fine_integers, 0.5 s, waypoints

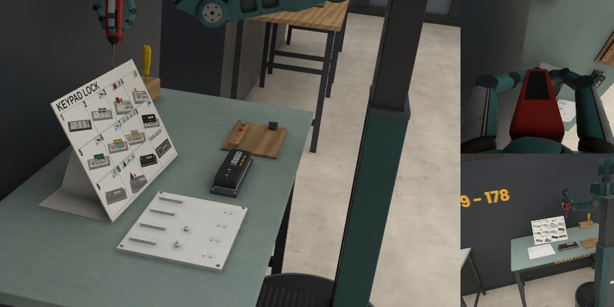R 679 94 330, 0 0 -100, -96 27 0, 41, tips 0 -30 151, 26 15 151, -23 13 150. Base. Camera -5 1752 744, 17 -90 -40, -97 -22 9
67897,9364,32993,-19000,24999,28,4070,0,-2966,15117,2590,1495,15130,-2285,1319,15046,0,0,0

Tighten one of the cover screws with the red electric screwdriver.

67720,10925,33765,-19284,24790,9,2611,0,153,13466,-1110,-1104,12330,1024,-586,12881,-3,0,-3
